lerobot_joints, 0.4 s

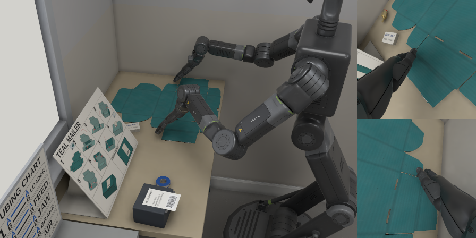R joints 42 25 -26 62 29 -77 18, 570 -311 852, -30 4 -95, 94 -15 -31, 29, tips 55 104 74, 27 143 97, 4 153 102, -17 145 98, -39 121 88. L joints 39 20 -48 87 28 -86 39, 482 100 853, -31 2 -95, -95 7 31, 28, tips 56 -104 74, 26 -141 101, 5 -154 102, -18 -145 98, -39 -120 88. Torso joints 386. Base. Camera 17 1370 1901, 28 -76 -59, -93 -35 1
{"right_j1.pos": 42.4, "right_j2.pos": 24.9, "right_j3.pos": -26.0, "right_j4.pos": 62.0, "right_j5.pos": 29.1, "right_j6.pos": -77.5, "right_j7.pos": 18.3, "right_grip.pos": 31, "right_thumb_x.pos": 55.4, "right_thumb_y.pos": 103.8, "right_thumb_z.pos": 74.0, "right_index_x.pos": 26.6, "right_index_y.pos": 143.2, "right_index_z.pos": 96.6, "right_middle_x.pos": 4.5, "right_middle_y.pos": 153.2, "right_middle_z.pos": 102.1, "right_ring_x.pos": -17.5, "right_ring_y.pos": 144.9, "right_ring_z.pos": 97.6, "right_little_x.pos": -39.5, "right_little_y.pos": 120.9, "right_little_z.pos": 88.0, "left_j1.pos": 38.9, "left_j2.pos": 19.5, "left_j3.pos": -48.4, "left_j4.pos": 87.0, "left_j5.pos": 28.4, "left_j6.pos": -85.8, "left_j7.pos": 39.5, "left_grip.pos": 30, "left_thumb_x.pos": 55.6, "left_thumb_y.pos": -103.6, "left_thumb_z.pos": 74.1, "left_index_x.pos": 26.4, "left_index_y.pos": -140.5, "left_index_z.pos": 100.7, "left_middle_x.pos": 4.6, "left_middle_y.pos": -153.6, "left_middle_z.pos": 101.9, "left_ring_x.pos": -17.6, "left_ring_y.pos": -144.7, "left_ring_z.pos": 97.5, "left_little_x.pos": -39.4, "left_little_y.pos": -120.5, "left_little_z.pos": 88.3, "t1.pos": 386.4, "forward.pos": 0.0, "left.pos": 0.0, "turn_left.pos": 0.0}

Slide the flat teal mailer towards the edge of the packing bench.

{"right_j1.pos": 42.1, "right_j2.pos": 24.3, "right_j3.pos": -26.2, "right_j4.pos": 60.2, "right_j5.pos": 28.8, "right_j6.pos": -75.6, "right_j7.pos": 17.9, "right_grip.pos": 30, "right_thumb_x.pos": 55.4, "right_thumb_y.pos": 103.7, "right_thumb_z.pos": 74.0, "right_index_x.pos": 26.5, "right_index_y.pos": 143.3, "right_index_z.pos": 96.6, "right_middle_x.pos": 4.6, "right_middle_y.pos": 153.2, "right_middle_z.pos": 102.1, "right_ring_x.pos": -17.4, "right_ring_y.pos": 144.9, "right_ring_z.pos": 97.7, "right_little_x.pos": -39.8, "right_little_y.pos": 122.3, "right_little_z.pos": 85.4, "left_j1.pos": 38.2, "left_j2.pos": 19.3, "left_j3.pos": -48.7, "left_j4.pos": 85.9, "left_j5.pos": 27.8, "left_j6.pos": -84.3, "left_j7.pos": 39.3, "left_grip.pos": 30, "left_thumb_x.pos": 56.3, "left_thumb_y.pos": -103.6, "left_thumb_z.pos": 74.0, "left_index_x.pos": 26.7, "left_index_y.pos": -143.2, "left_index_z.pos": 97.1, "left_middle_x.pos": 4.8, "left_middle_y.pos": -152.8, "left_middle_z.pos": 102.6, "left_ring_x.pos": -17.6, "left_ring_y.pos": -144.8, "left_ring_z.pos": 97.4, "left_little_x.pos": -40.0, "left_little_y.pos": -122.9, "left_little_z.pos": 85.1, "t1.pos": 386.4, "forward.pos": 0.0, "left.pos": 0.0, "turn_left.pos": 0.0}
